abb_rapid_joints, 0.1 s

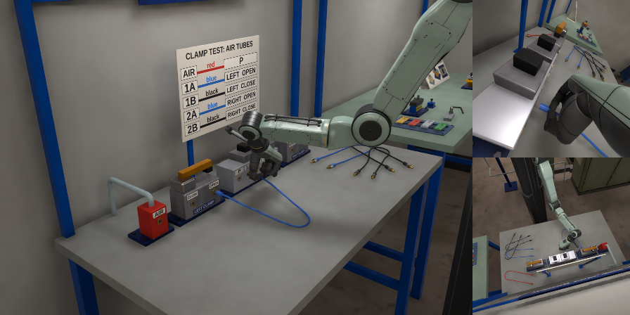R joints 15 19 72 -32 -95 116, 559 -250 47, 21 -4 -98, -63 -77 -10, 0, tips 22 47 128, 25 64 130, 8 54 76, -14 52 68. Torso joints 829. Base. Camera 508 1104 689, 9 -92 -38, -100 -8 -2
MoveAbsJ [15.2,19.3,71.8,-32.2,-95.4,116.2], vmax, fine, tool0;
g_MoveTo 0.0;
Set_thumb [22.4,47.1,128.4];
Set_index [25.1,63.6,130.4];
Set_middle [8.5,54.1,75.7];
Set_ring [-13.5,52.1,67.6];
Set_torso [828.8];
Set_base [0.0,0.0,0.0];

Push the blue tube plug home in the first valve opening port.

MoveAbsJ [15.2,19.2,71.9,-32.2,-95.6,116.2], vmax, fine, tool0;
Set_thumb [25.4,64.9,117.5];
Set_index [29.1,45.7,118.5];
Set_middle [8.5,54.6,76.1];
Set_ring [-13.5,52.1,66.8];
